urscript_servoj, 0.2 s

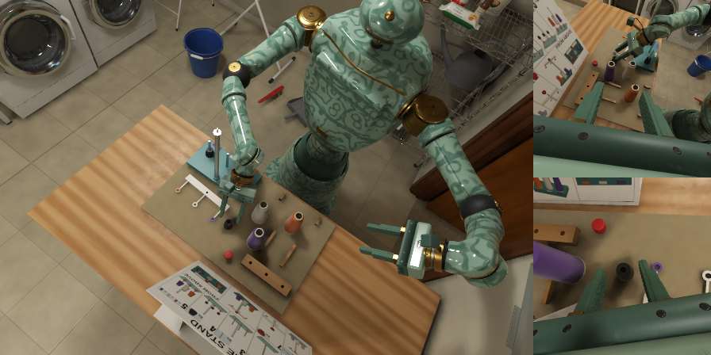R joints 85 10 -86 71 -145 63 22, 662 38 68, 56 32 -77, 51 -86 1, 46. L joints 88 67 -47 80 -89 107 -83, 533 355 338, 28 -77 -57, -94 -34 0, 50. Torso joints 286. Base. Camera 919 269 994, -42 -24 -88, -71 69 15
servoj([1.4843, 0.1741, -1.4943, 1.2450, -2.5392, 1.1052, 0.3853]) # right
rq_move(149) # right
servoj([1.5336, 1.1700, -0.8172, 1.3932, -1.5541, 1.8619, -1.4545]) # left
rq_move(139) # left
set_torso([0.286])
set_base([0.000, 0.000, 0.0000])

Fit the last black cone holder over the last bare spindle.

servoj([1.4793, 0.1731, -1.4943, 1.2414, -2.5462, 1.0971, 0.3900]) # right
set_base([0.000, 0.000, -0.0002])
